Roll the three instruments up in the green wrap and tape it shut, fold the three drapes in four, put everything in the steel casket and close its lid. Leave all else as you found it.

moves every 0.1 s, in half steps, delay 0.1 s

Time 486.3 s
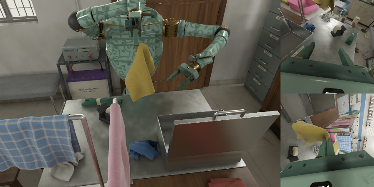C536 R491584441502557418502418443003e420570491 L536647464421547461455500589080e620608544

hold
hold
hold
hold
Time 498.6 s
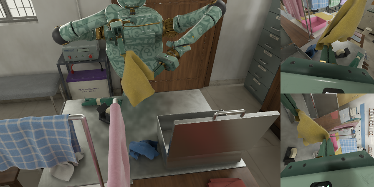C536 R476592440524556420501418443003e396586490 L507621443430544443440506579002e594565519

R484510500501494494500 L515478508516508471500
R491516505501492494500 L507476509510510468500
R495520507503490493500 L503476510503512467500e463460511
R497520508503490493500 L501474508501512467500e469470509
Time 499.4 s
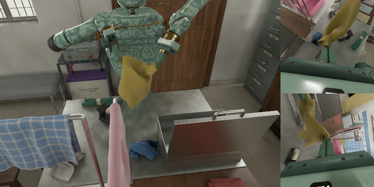C536 R473599441537555425501419441003e386597493 L511611446449576459455518588002e580547525

R495520509503490493500 L505472507502510469500e475488498
R497520507503490493500 L505472507501512467500e475490496
R497522507503492493500 L503474508499512468500e475492494
R495520509503492493500 L503472506500510470500e475492494
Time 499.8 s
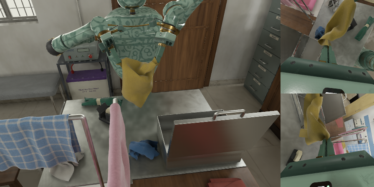C536 R472604443546555430501421439003e382603495 L512605448467587463470528591002e575544525

R495520511503490493500 L505470505500510470500e475494492
R495520509503490492500 L505472507501512467500e472496490
R495520507503490492500 L505472507501512467500e472496490
R497520507503492493500 L505472505502510469500e472496490
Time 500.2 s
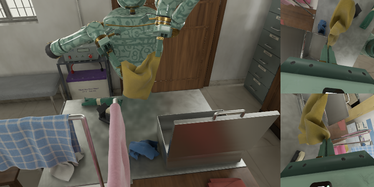C536 R471609445554553435501422437003e378609498 L513599449486593465485533593002e569543523

R497516508501492494500 L505474505500508474500e475496492
hold
L502496502499502496500
hold
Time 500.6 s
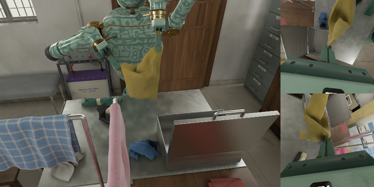C536 R470612446559552438501423436003e375613501 L514594450500594466497534594002e565542521

hold
hold
R496500503502498500512
R495502505502496498527
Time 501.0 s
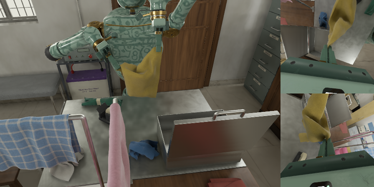C536 R470612446559552438501423436003e375613501 L514594450500594466497534594002e565542521

R495502505501496496500
R495504507503494493505
R498516514506488489500
R503528524510480482505
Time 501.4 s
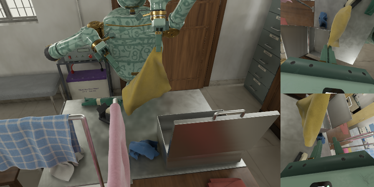C536 R469613447563551441501424435035e373614502 L514594450500594466497534594002e565542521

R504532530511478478500
R502532530513478478505
R502532528513478478500
R504532528511478478505
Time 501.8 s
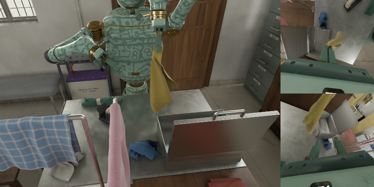C536 R469620452578545456501429429045e368621509 L514594450500594466497534594002e565542521

R504530528511478478500
R504530528513480478500
R511526521513494476500
R518522514515508476500
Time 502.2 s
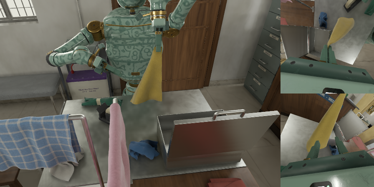C536 R470627458590534473501436423050e366629515 L514594450500594466497534594002e565542521

R522520513515514476500
R524520513515514476503
R524520511515514476500
R522520511515516476500
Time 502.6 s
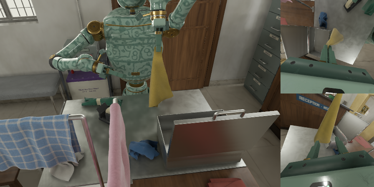C536 R475632461593520468484446417054e366637519 L514594450500594466497534594002e565542521

R522522513517516475500
R522520513517514475503
R522520511515514476500
R520520511515516476500
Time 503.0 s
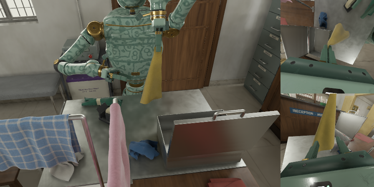C536 R479636463591508460465461415056e370647523 L514594450500594466497534594002e565542521

R520520511515516476500
R520522509515516476500
R520522509515516476500
R520522509515516476504
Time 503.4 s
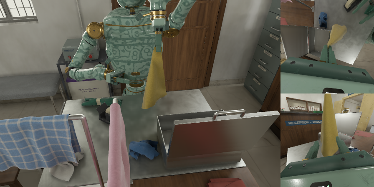C536 R484641465586496450450479416056e381665534 L514594450500594466497534594002e565542521

R518522512515516476500
R518522510515514478500
R511514505508510485500
hold
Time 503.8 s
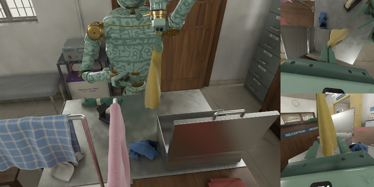C536 R488646467579488440439498421060e397677549 L514594450500594466497534594002e565542521

hold
hold
hold
R500498502
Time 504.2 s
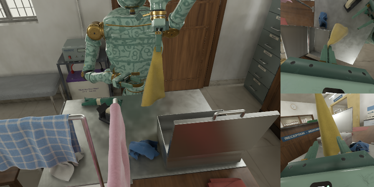C536 R488647467577486438437500422060e399678551 L514594450500594466497534594002e565542521

hold
hold
hold
hold
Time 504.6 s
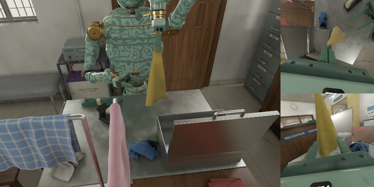C536 R488647468577486438437500422060e399678551 L514594450500594466497534594002e565542521

hold
hold
hold
hold
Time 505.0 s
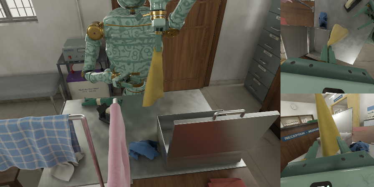C536 R488647468577486438437500422060e399678551 L514594450500594466497534594002e565542521

hold
hold
hold
hold
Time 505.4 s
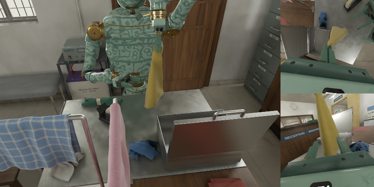C536 R488647468577486438437500422060e399678551 L514594450500594466497534594002e565542521

hold
hold
hold
hold
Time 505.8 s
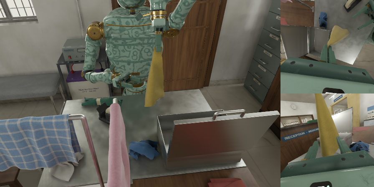C536 R488647468577486438437500422060e399678551 L514594450500594466497534594002e565542521

hold
hold
hold
hold
